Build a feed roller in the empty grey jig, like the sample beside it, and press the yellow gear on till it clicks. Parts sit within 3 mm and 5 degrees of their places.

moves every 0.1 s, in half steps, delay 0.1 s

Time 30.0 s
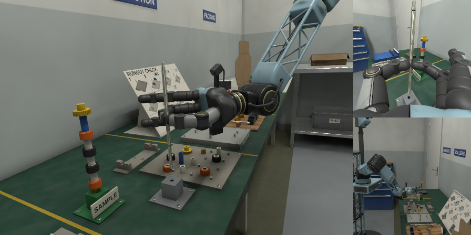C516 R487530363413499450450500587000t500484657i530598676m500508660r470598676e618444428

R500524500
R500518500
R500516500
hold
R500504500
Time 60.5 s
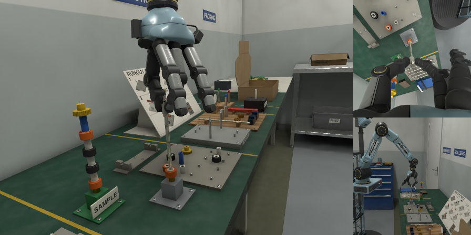C516 R488521363493598484557491419009t500483675i530601674m500515677r470598675e578374365

R505572502477500536500e550566617
R506570505478502534500e548576617
R505570504484502526500e536582609
R504572502490500517500e523586599
R500566500e505574575
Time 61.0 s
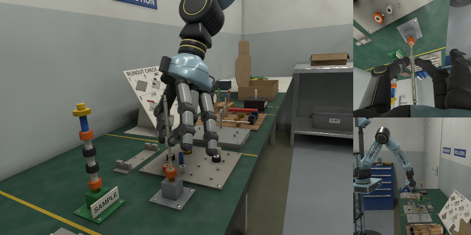C516 R489540363466588467559493420009t500483675i530601674m500515677r470598675e588391393

R501556498e493556549
R500534500e489530524
Re495510506
R500502500
hold
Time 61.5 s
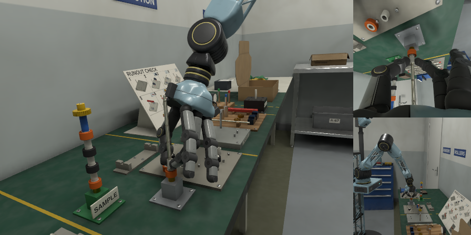C516 R489551363463586465560493420009t500483675i530601674m500515677r470598675e588403404

hold
hold
Rt500506498m500491497r500499500
R500502500t500503499m500496499
R500504500t500499500m500501500r500501500
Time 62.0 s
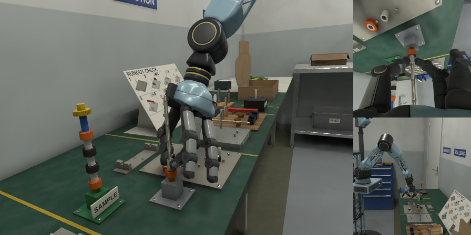C516 R489552363463586465560493420009t500483676i530601674m500515678r470597675e588403404

R501504503r500501500
R510502518501502498500t500499500
R518502537502506496500t500499500m500500499
R530504564504510491500t500497500m500502500
R533508586508514486500t500494500i500506497m500506500r500506497e503474479
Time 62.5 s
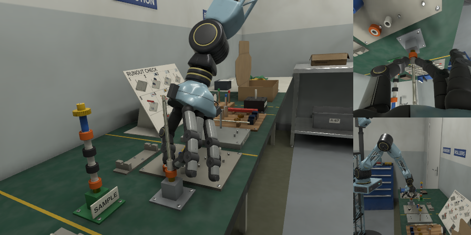C516 R491552367464587466558493419012t500482676i530601674m500517678r470599675e589403404

R525510599512518479500t500490500i500513491m500510500r500514491e469464462
R508510603512524473500t500488500i500512492m500511500r500519488
R486510593515528467500t500487500i500507495m500512500r500517488e410472448
R471510577516530465500t500488500i500515488m500511500r500513490e401488457
R461510566516530465500e403504467
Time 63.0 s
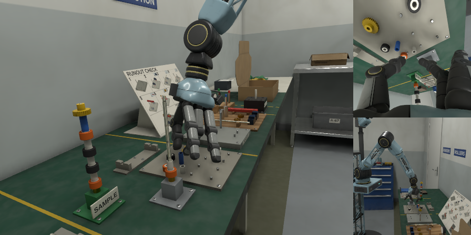C516 R495555391477595480541491409036t500469676i530610669m500529678r470617664e581397397

R458510562516528465500i500509492r500504496e404516474
R463508551513524471500i500505496
R470504537512518479500i500505496r500502498
R485502519508510488500
R494502508
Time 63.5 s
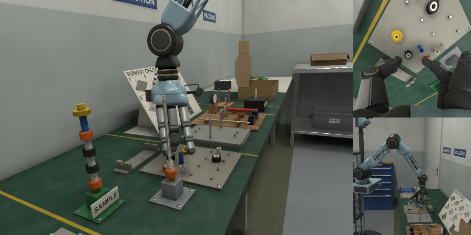C516 R486558406500600493517494402052t500461676i530622659m500536678r470624657e559400391

hold
hold
hold
hold
hold
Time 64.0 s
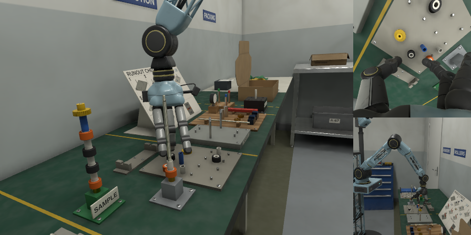C516 R486558406501600495517494402052t500461676i530625657m500536678r470625657e558400390

R500512500t500502500m500499500
R501526498t500505500m500496500
R500538500
R498540499t500505500m500496500
R500534500t500505500m500496501
R500526500t500505500m500496501
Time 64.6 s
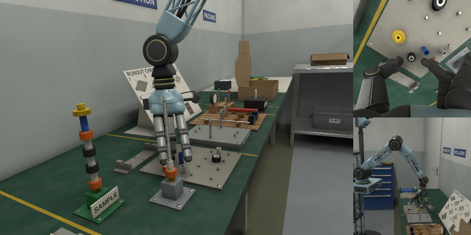C516 R486565406501600494516494402044t500466676i530625657m500533678r470625657e555404392

R500514500t500505500m500496500
Rt500505500m500494500
Rt500505500m500494500
Rt500505500m500495500
Rt500505500m500494500
